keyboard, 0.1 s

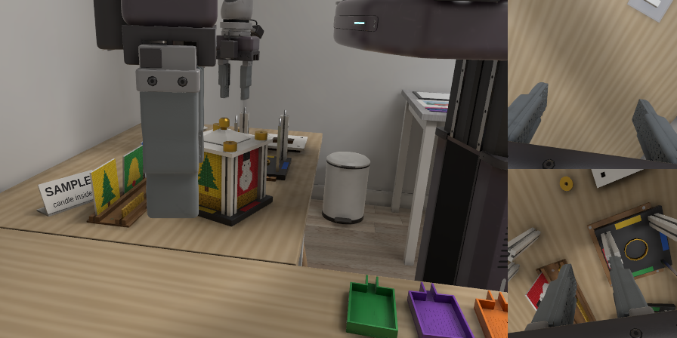R -38 160 1013, 0 100 -1, 94 0 -35, 38. L -47 98 293, 0 100 0, 8 0 -100, 94. Base. Camera 314, 1 32 95, 100 -3 0

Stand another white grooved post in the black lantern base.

R> a17 f2 w11 e7
